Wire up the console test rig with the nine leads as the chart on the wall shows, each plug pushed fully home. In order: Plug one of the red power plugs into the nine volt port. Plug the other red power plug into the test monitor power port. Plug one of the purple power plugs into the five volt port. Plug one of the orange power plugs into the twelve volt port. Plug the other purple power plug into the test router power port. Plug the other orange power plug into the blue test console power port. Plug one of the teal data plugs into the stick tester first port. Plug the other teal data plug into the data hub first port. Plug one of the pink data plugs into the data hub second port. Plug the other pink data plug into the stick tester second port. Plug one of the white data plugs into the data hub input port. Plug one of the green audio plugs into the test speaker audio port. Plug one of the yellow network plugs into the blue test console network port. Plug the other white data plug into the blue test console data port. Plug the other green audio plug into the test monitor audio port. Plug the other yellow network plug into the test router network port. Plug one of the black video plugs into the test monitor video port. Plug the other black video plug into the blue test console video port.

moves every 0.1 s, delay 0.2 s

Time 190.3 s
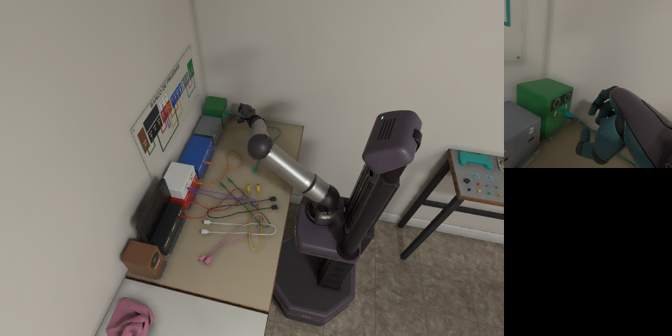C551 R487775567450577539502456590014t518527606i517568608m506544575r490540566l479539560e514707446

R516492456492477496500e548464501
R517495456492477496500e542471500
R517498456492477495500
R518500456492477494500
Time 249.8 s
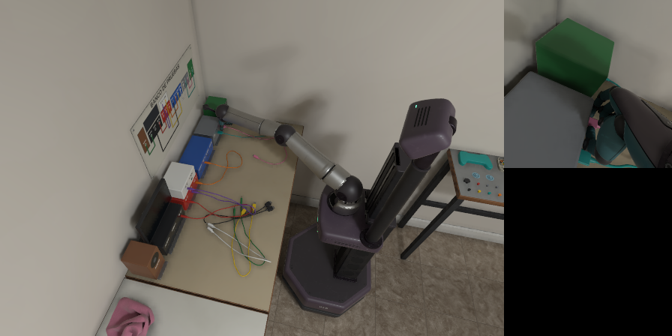C551 R462795566476597499530508595004t511535606i518563609m507545563r490543556l478542551e542734489

hold
R502498498
R509490494
R518482487501501500500t499500499
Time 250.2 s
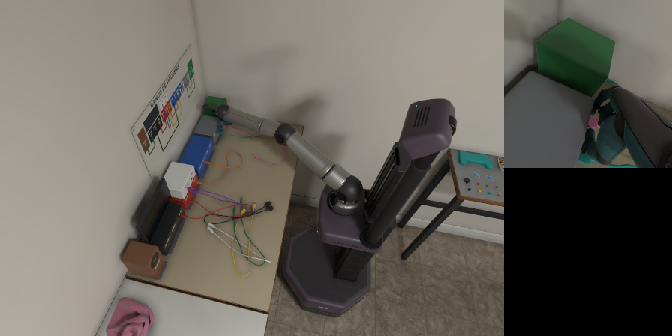C551 R462795566475597498529509595011t510530606i518568609m507545563r490543556l478542551e543734489

R530479476501504501500t501499500i500499500m500499502r500499502l500500501
R538483466502506502500t504499500i500498499m500499506r500498503l501499504e530431483
R544489457503508503500t506499501r501497505l501497504e531432475
R548494452503509503500t505499501m500500506r500499506l501499504e529438469
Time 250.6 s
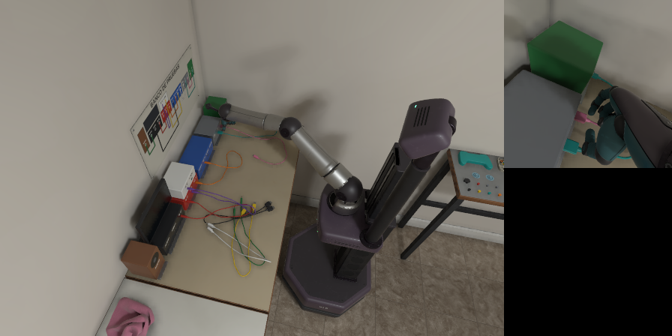C551 R468790562475597500531508595011t511530605i518568609m507544564r490542557l477542551e547723488

R550497449503510502500m500500506r500500504l500500503e526445465
R550498448503510502500r500500504l500500503e523452462
R549499448504510502500t501500500r500500502e522458462
R549499449504510502500r500500502l501500502
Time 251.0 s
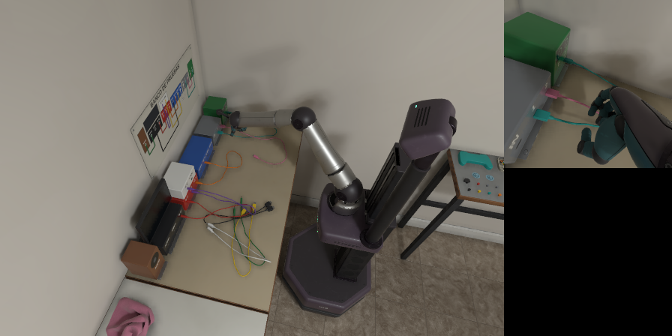C551 R482788547471596506540506592011t516529606i518566608m507544573r490541563l478540557e557701479

R549500448504510502500
R549501449503510501500l501500501
R548505449503510501500
R546511452503510501500
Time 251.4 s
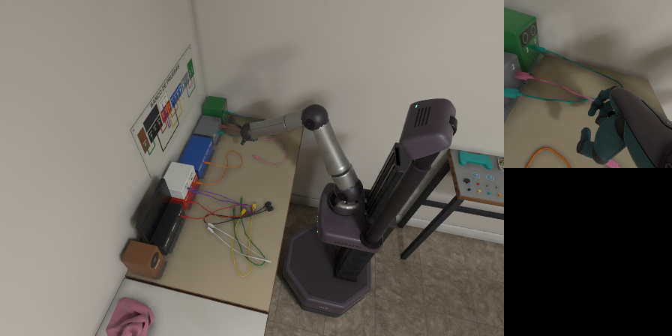C551 R498788531469594514549503587011t517529606i518566608m507544574r490541566l479540559e564688466

R538519460503508501500
R528526471503506501500
R516523483502504500500e492504498
R508515492
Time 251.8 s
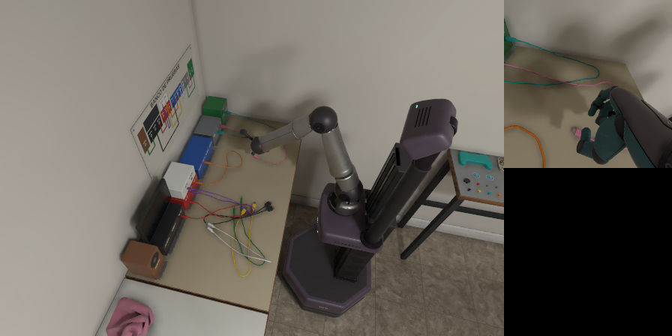C551 R512792517469593521558501581011t517529606i518566608m507544574r490541566l479539559e569682456

hold
hold
hold
hold
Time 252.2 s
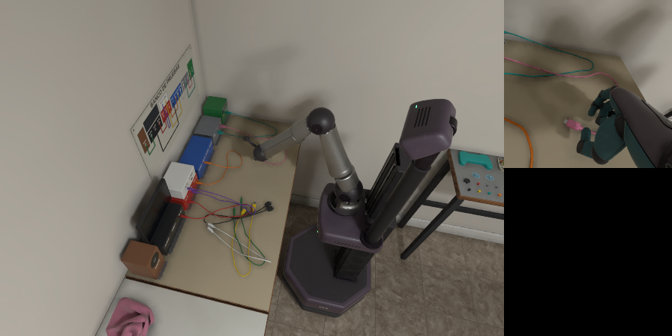C551 R515797514470593523560500580011t517529606i518566608m507544574r490541566l479539559e567683455

hold
R495508505
R489516510501500499500
R488522511
R490521508
R496514504
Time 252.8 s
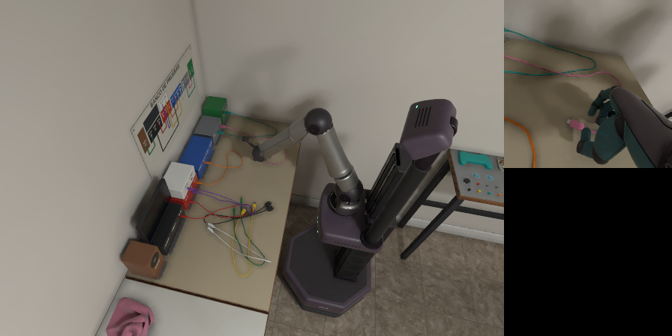C551 R513799516471593523560499580011t517529606i518566608m507544574r490541566l479539559e565684456

hold
hold
hold
hold
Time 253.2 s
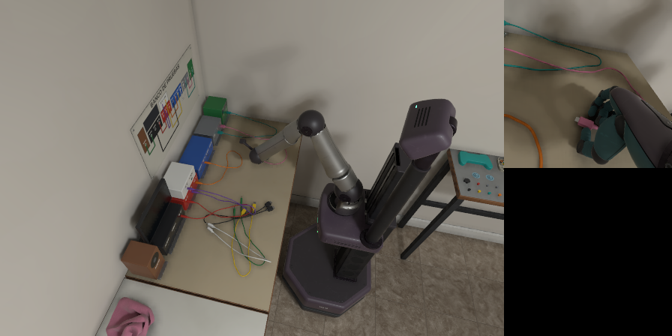C551 R511804517471593524560498580011t517529606i518566608m507544574r490541566l479539559e560688458

hold
hold
R501500500
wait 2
Rt500505500i500495500
hold
Rt500504500i500495500
Ri501495500
Rt500501500i501495500
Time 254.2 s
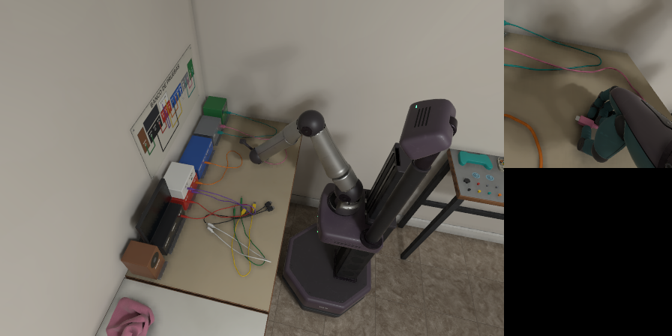C551 R511804517471593524560498580006t517532606i518562608m507544574r490541566l479539559e560688458

Rt500502500i501495500
Rt500500499i500498498
Rt500503498i500496497m500500498r500500498l500500498
R501501500t501506496i501494495m500500497r500500497
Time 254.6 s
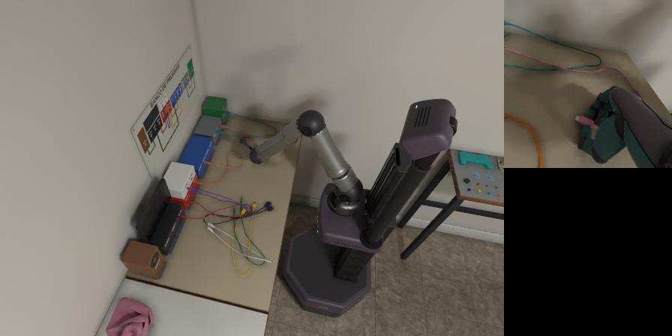C551 R511804517471593524560498580003t518533607i519558609m507544574r490541566l479539559e560688458

Ri501494497m500500497l501500497
Rt500505498i501494498m500500497r500500497
Rt500502499i501496499m500500497r500500497l501500498
R501501500m500500497l500500498
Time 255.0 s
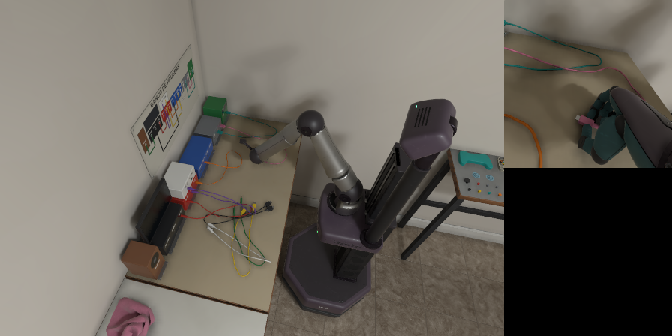C551 R511804517471593524560498580002t518534606i518558608m507544571r490540563l479539557e560688458

Rt500503499i501495498m500500497r500500497l500500498
Rm500500497l500501498
Rt500504499m500500497r500501498l500501498
Rt500505498i501494497r500501498
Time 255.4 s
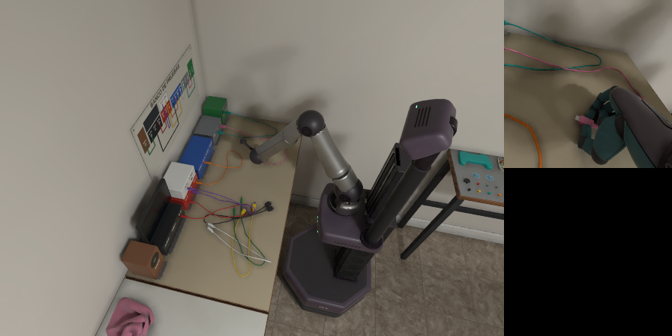C551 R511804517471593524560498580002t518534606i519558608m507544567r490540560l479540554e560688458

Rm500501498l500501498
Rt500506497i501493496r500501498
Rt500507497i501492496l500501499
R501498500m500500499r499501499
R500492501r499501499
R499483504
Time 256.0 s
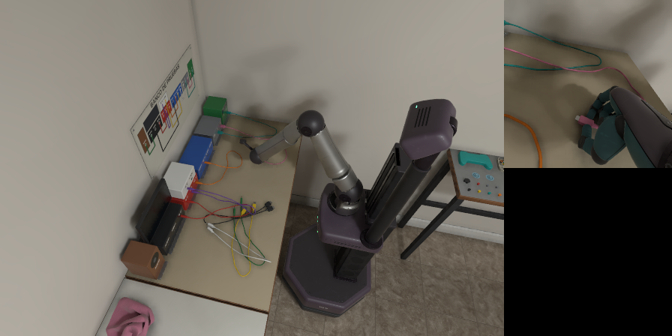C551 R511804517471593524560498580003t518534606i518558608m507545563r490542556l478542551e560688458

R495471513500498500500t500506497i501493496
R491463523500495500500t500503498i501495497
R485463537500492500500t500502499i501496498m500500501r500500501
R481467549500490501500l500500501
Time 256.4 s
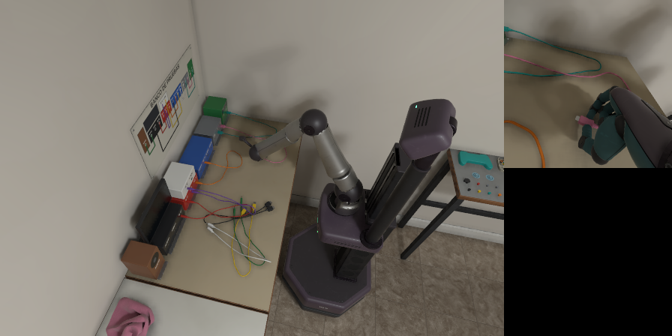C551 R510799519471593523559498580002t518534606i518558608m507545563r490543556l478542551e562687458

R477476557499489501500m500500502
R476485562500489501500r500500501l501499501e499514533
R475492564500489501500t501503498i501495497
R475496566500489501500t501504498m500500499r500500499
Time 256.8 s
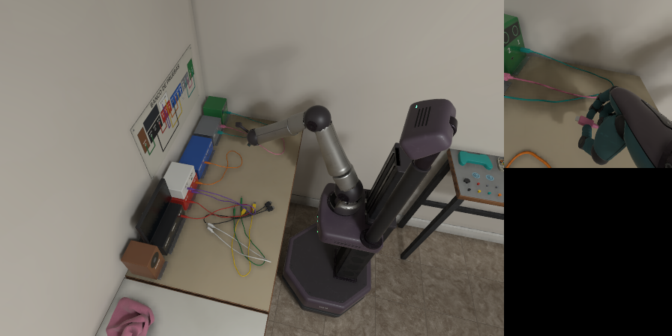C551 R503789534468593519550499586003t518534606i519558608m507545564r490542557l478542552e566686462

R475498566500489501500t500505498i501494497r500501499l500501499
R475500566500489501500t500506497i501493496
R475504565500489501500t500507497i501492496m500500499r500501499
R473508563500489501500
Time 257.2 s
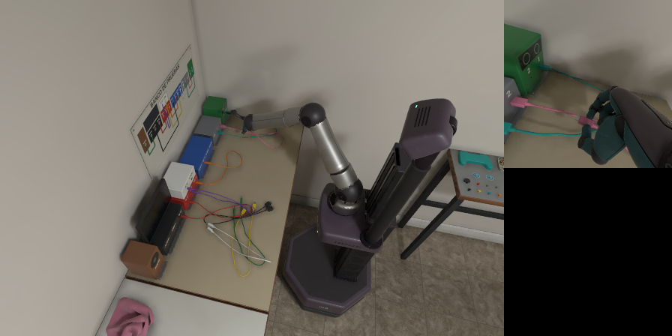C551 R494788555466593515540500592003t518534606i519558608m507545564r490543557l478542552e564693474

R471515556500489501500
R468521547501490501500e490555539
R467520534501492501500e486553530
R469515521
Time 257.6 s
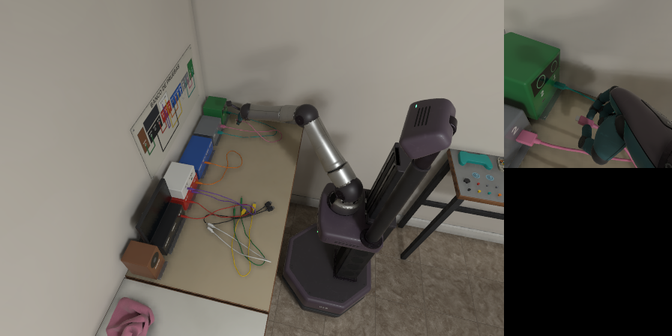C551 R485791575465593510528501596002t518534606i518558608m507545563r490543556l478542551e561706488

R478507511
Rt500506497i501493496
Rt500503498i501495497
Rt500502499i501496498
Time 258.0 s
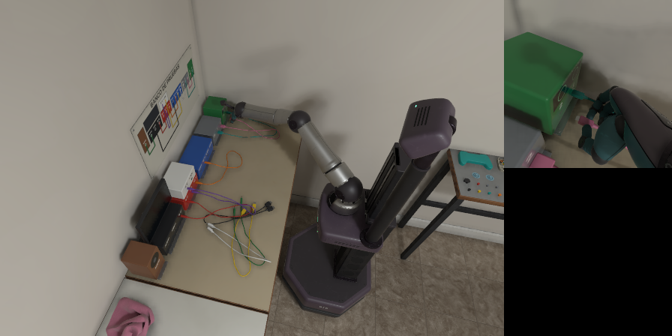C551 R476796582464593508523500597002t518534606i518558608m507545563r490543556l478542551e557721496

Rm500500501r500499501l501499501
Rm500500502
hold
hold
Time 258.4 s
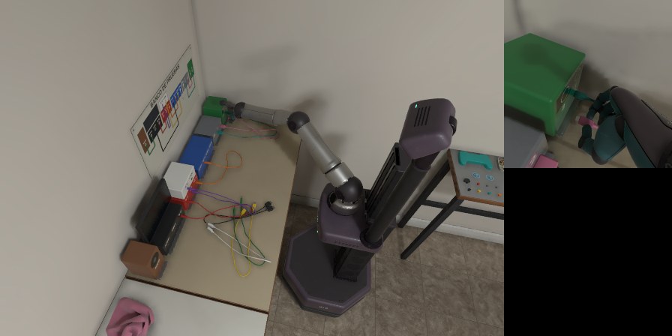C551 R475796582463593508523500597003t518534606i519558608m507545563r490543557l478541552e556722496

R500499498
hold
R500499498500499500500
hold
hold
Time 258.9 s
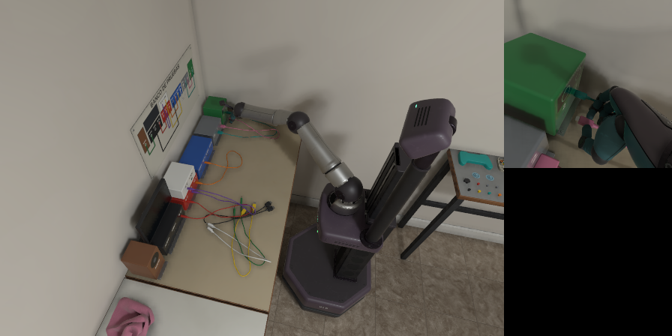C551 R475796582463593508523500597003t518534606i519558608m507545565r490542557l479541552e556722496

R501499499500500500500
hold
R498498499
R494498500
R489498501
R487498502
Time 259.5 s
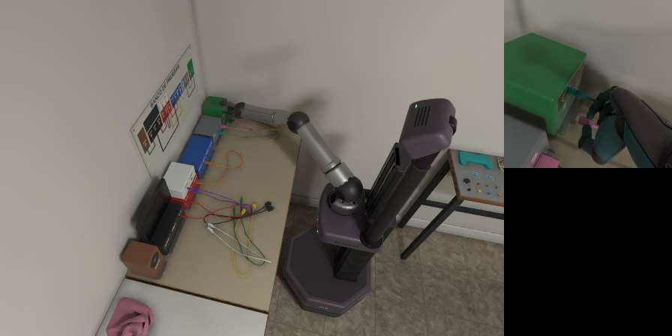C551 R475796582463593508522500597003t518534606i519558608m507545565r490542557l479541552e556722496

R487498502
R491498502
R493498501
R495499500501501500500
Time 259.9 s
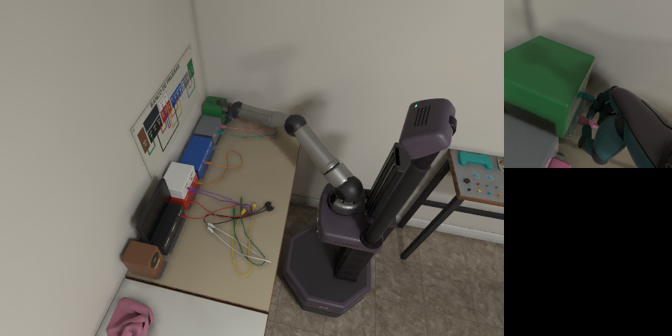C551 R471796583464593508522500597003t518534606i519558608m507545565r490542557l479541552e553727497

hold
Rt501503499
R499499499500500500500t501504498i501495497
Ri501494497m500500499r500501499
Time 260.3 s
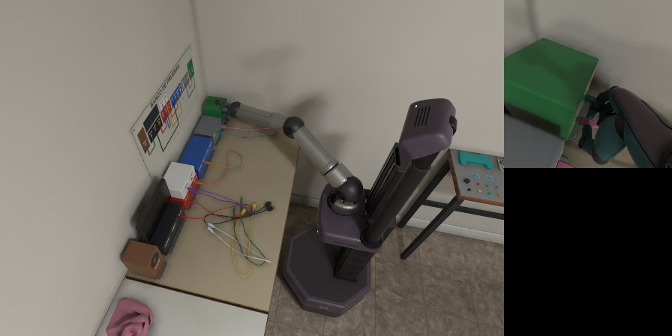C551 R469795583464593509523500597003t517534606i519558608m507545565r490542557l479541552e552729496

Rt501505498i501493496m500500498l500501499
Rt501506498
Rt502510495i502489493
Rt503519489i504481487m500500501r500499501l500499501
Rt505528480i507474478
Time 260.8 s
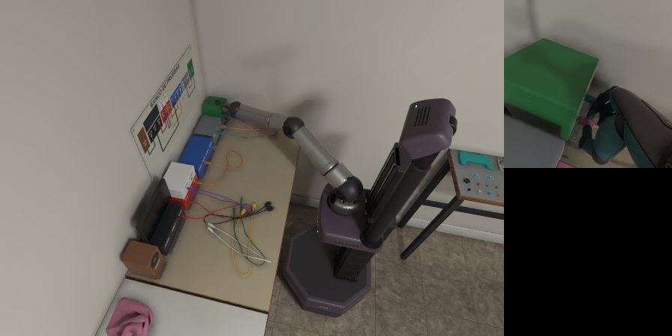C551 R469795583464593509523500597003t517534606i518558608m507545563r490543557l478542551e551730496

R499499498501500500500t505529478i507473476r499500500
R498499498503501499500t505530478i507472476m500500499l500501499
R497499498i507472475r500501499
R496499498502502500500r500501499
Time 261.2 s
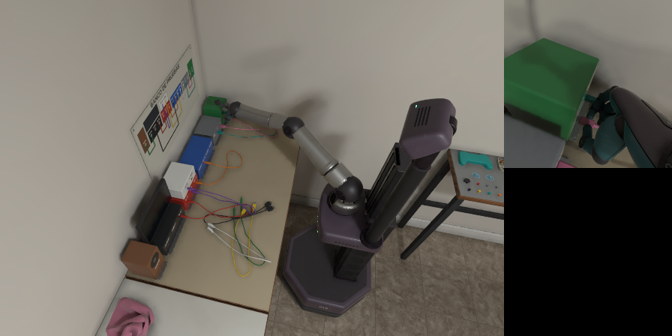C551 R469795583464593509523499597002t517535606i518558608m507545564r490542557l478541552e551730496

R495499498
R495499498500502500500
R494499497
R493499497500502500500
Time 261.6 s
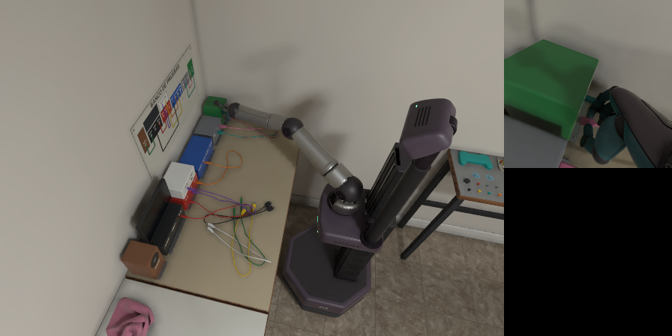C551 R469795583465593512525497597001t516536606i518559609m507545563r490543556l478542551e550730495

R493499497
R493498497500502501500t507527479i508469473
R492498497500502501500
R492498497
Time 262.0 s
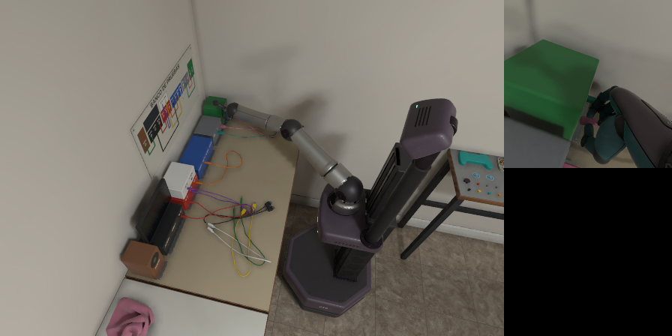C551 R468795583465593513527497596000t515537605i518560609m507545563r490543556l478542551e549732495

R491498497500501500500
R491498498
R492499498
R492498498
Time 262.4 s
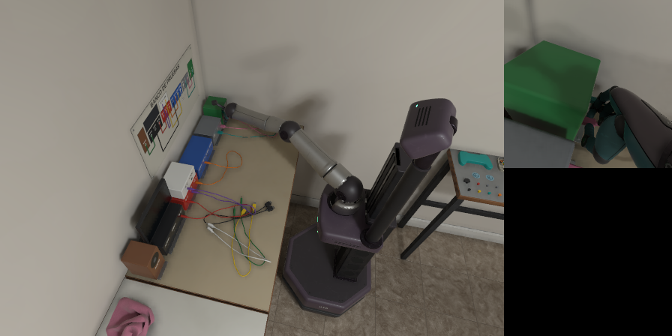C551 R467796583466593513530498595000t515537605i518560609m507545563r490543556l478542551e548734494

hold
Rt509526481
hold
hold
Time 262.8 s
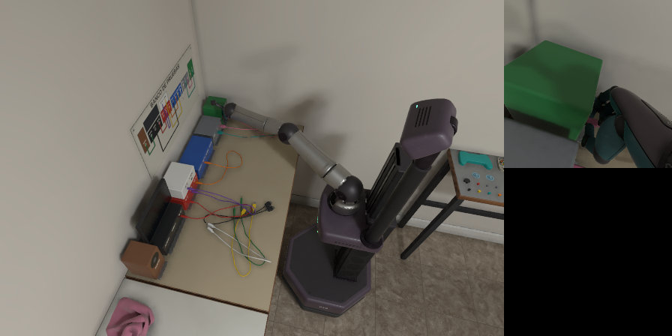C551 R466796583466593513530498595000t514537605i518560609m507545563r490543556l478542551e546737494

R499498498501495501500
R502498499500492501500t507521486i506474481
R502499499500492501500t502508496i502490495
R501499498500495500500t499499500i500501500
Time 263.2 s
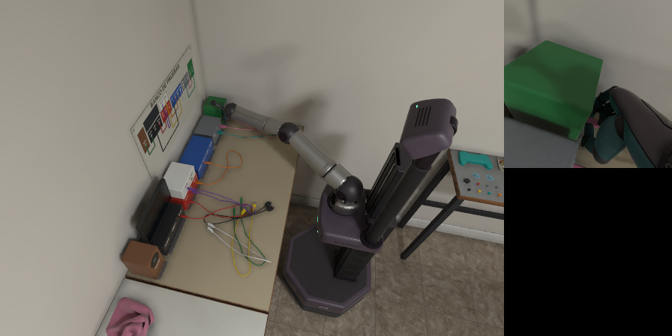C551 R466796583465593513528497596000t515537605i518560609m507545563r490543556l478542551e547736494

Rt499497500i499504500
Rt499495500i499506500
hold
hold
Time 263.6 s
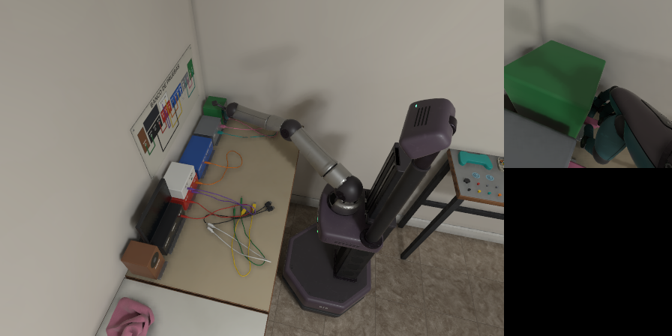C551 R466796583464593511523498597004t515535606i517563609m507545563r490543556l478542551e549732495

R502498500t501499500i500499499m500499505r500500503l500500502
R503497499t502499501m500499506r500498506l501498505
R508488495m499500506r500499503l501497504
R514477489m499500506r500498505l501498504
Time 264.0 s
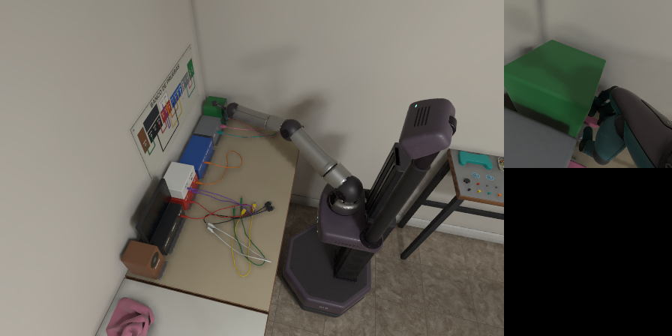C551 R466796583465593511523497597008t515531606i517565609m507544566r490543558l478542552e549732495

R522467478t501500500i500499500m500500505l500500503
R527464467t501499500r500498503
R528468461m500500502r500500502l500500502e527439478
R525473462r500500502
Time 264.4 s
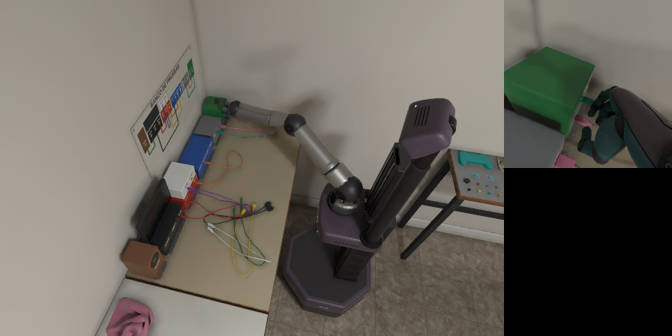C551 R471789579464593511523497597008t517531606i517564608m506544573r490540564l478540558e552723494

R517483473
R509490485
hold
hold
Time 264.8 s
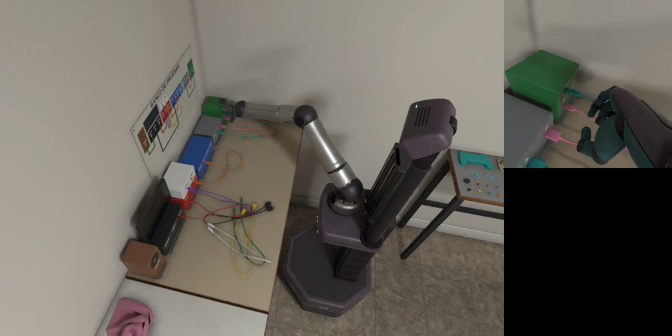C551 R478781569464593511523497597009t517530606i518564608m506543574r490540566l478539559e560705487

R502499499
hold
hold
B500504500
B500515500
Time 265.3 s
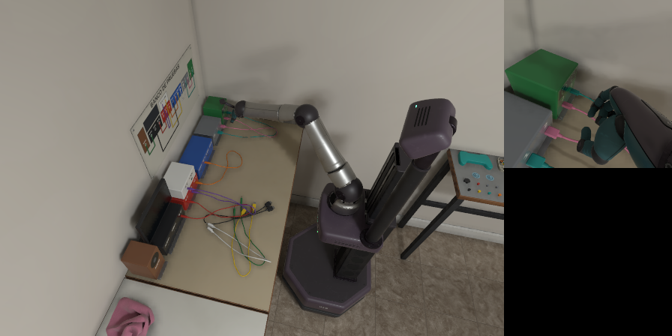C551 R478781568465593511523497597009t517530606i518564608m506543574r490540566l478539559e561704486

B500531500
B500546499
B501556499
B501559499
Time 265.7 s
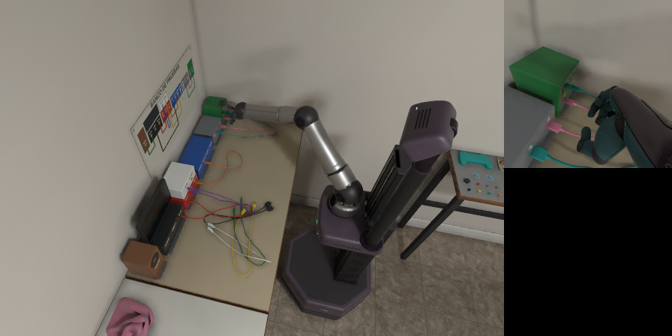C551 R477781563464593510523498597009t517530606i518564608m506543574r490540566l478539559e560704480

B501556499
B500547499
B500533500
B500517500
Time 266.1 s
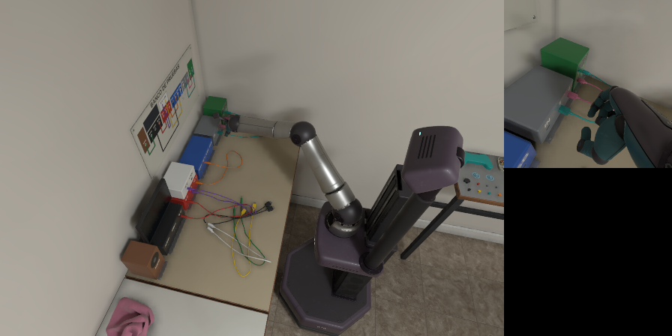C551 R472780540465593511523497597009t517530606i518564608m506543574r490540566l478539559e554704458

hold
hold
hold
hold
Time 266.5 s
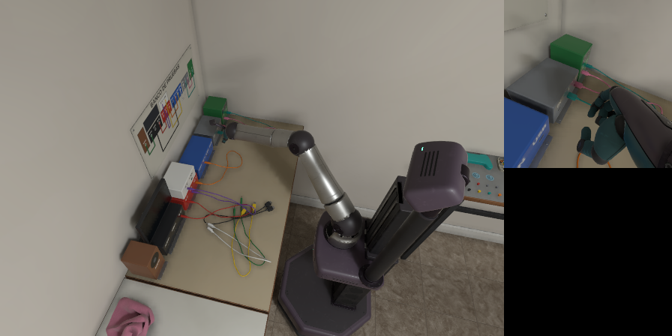C551 R470780531465593511523497597009t517530606i518564608m506543574r490540566l478539559e552704449

hold
hold
hold
R504490487500501500500
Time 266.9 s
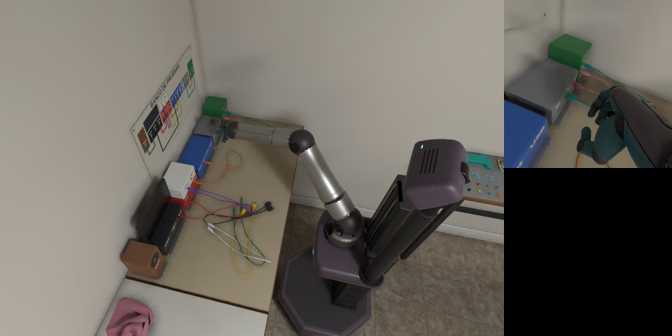C551 R470781532465593511523497597009t517530606i518564608m506543574r490540566l478539559e552704449

R508482472500503500500
R509474453500505500500
R507475440500506500500
R503480431500507500500e506469460
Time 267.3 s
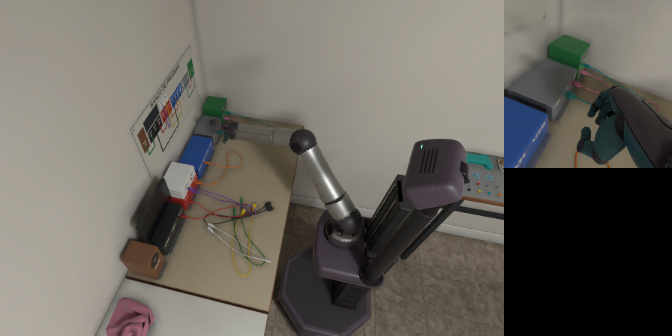C551 R471778527465593511525497597009t517530606i518564608m506543574r490540566l478539559e553701447

R499487427499507500500e504475462
R496493425499507500500e501480464
R494497424499507500500e498485466
R493499423499507500500e496489468
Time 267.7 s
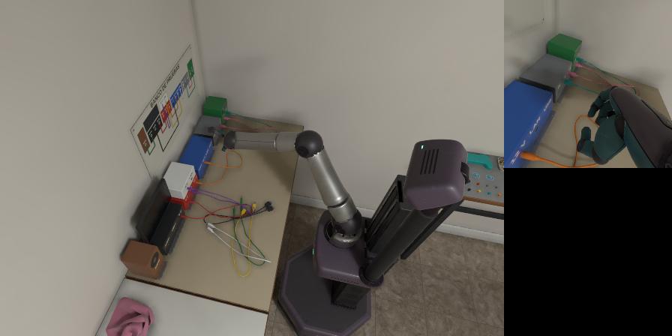C551 R473772509465593514531497595009t517530606i518564608m506543574r490540566l478539559e555691434

R492499424499507500500e495491470
R492499424499507500500e494494472
R492499424500507500500e493496473
R492500424500506500500
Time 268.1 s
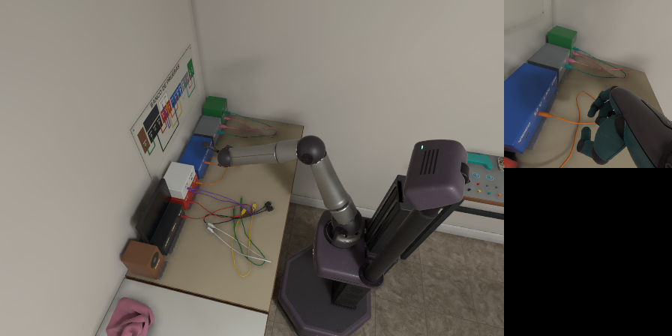C551 R470771484466593516538498592009t517530606i518564608m506543574r490540566l478539559e555686423

R492500424500507500500
R492502425499507500500
R492504425499507500500
R493510426499507500500e482508479
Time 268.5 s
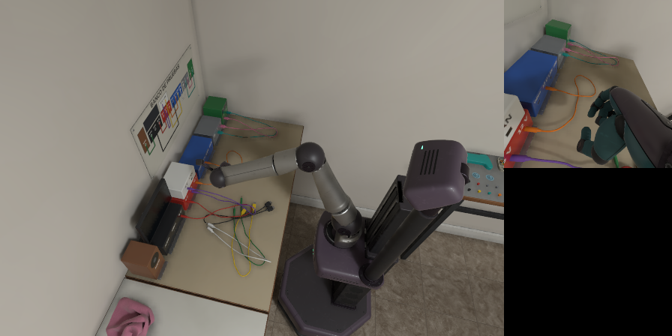C551 R468771457467593519546498589009t517530606i518564608m506543574r490540566l478539559e553685415

R494517428499507500500e478512480
R495526431499507500500e474516480
R496534435499506500500e471520479
R496541438499506500500e469524478
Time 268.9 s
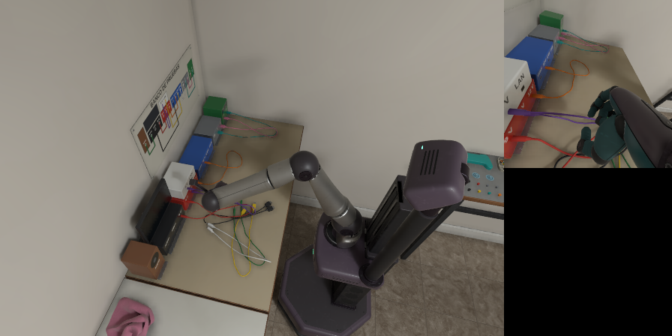C551 R465775433468593521553499585009t517530606i518564608m506543574r490540566l478539559e548687407

R497544443500506500500e468527478
R498544453500506500500
R499539464
R500527479
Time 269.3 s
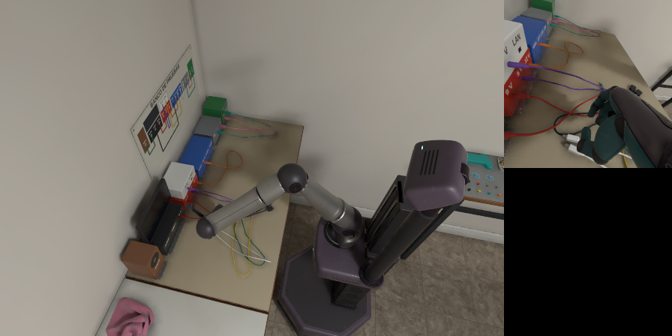C551 R464788413470593522559499581009t517530606i518564608m506543574r490540566l478539559e538694400

R501514490499501501500
hold
hold
R501499501500500500500
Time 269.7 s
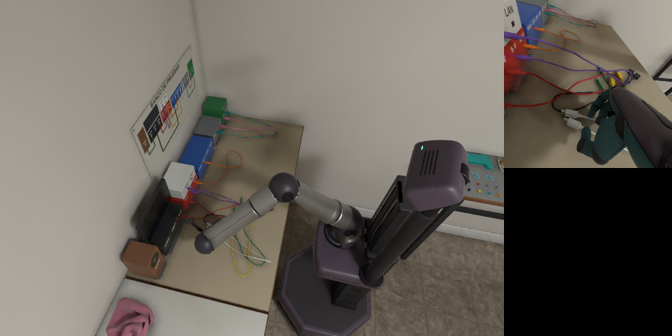C551 R464796406471593523561500579009t517530606i518564608m506543574r490540566l478539559e532700395

hold
R495500501
R485503501501500499500
R479506502501501499500
R480510502501501499500
